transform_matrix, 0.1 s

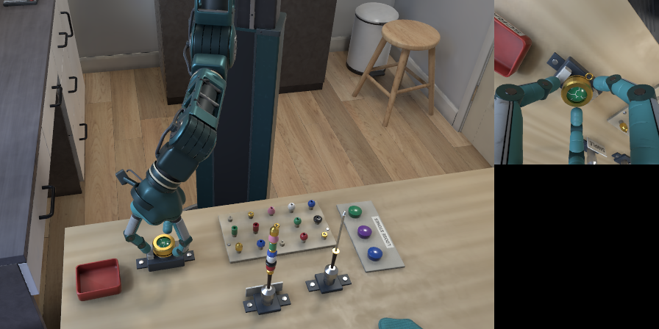R 480 -17 59, 0 1 -100, -58 81 0, 52, tips 0 -34 152, 30 17 152, -29 17 152. Base. Camera 1094 245 835, -74 -13 -66, -19 98 3
matrix: -0.814 -0.580 0.002 0.480 -0.580 0.814 0.006 -0.017 -0.005 0.004 -1.000 0.059; gripper: 0.052; thumb: 0.000 -0.034 0.152; index: 0.030 0.017 0.152; middle: -0.029 0.017 0.152
base: 0.000 0.000 0.000

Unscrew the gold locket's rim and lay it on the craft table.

matrix: -0.988 -0.156 0.004 0.482 -0.156 0.988 0.004 -0.017 -0.005 0.004 -1.000 0.059; gripper: 0.053; index: 0.030 0.018 0.152; middle: -0.030 0.017 0.152
